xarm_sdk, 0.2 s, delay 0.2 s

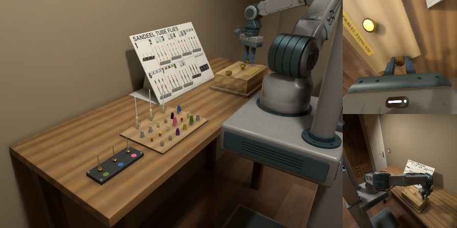R 359 -442 93, 1 1 -100, 92 -38 1, 26. Base. Camera -131 836 480, 54 -71 -46, -80 -60 -3
arm.set_servo_cartesian([358.7, -441.9, 93.3, 179.5, -0.6, 67.6])
arm.set_gripper_position(203)
base.move(0.0, 0.0, 0.0)

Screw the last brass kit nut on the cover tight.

arm.set_servo_cartesian([358.0, -442.4, 97.3, 180.1, -0.5, 10.4])
arm.set_gripper_position(2)
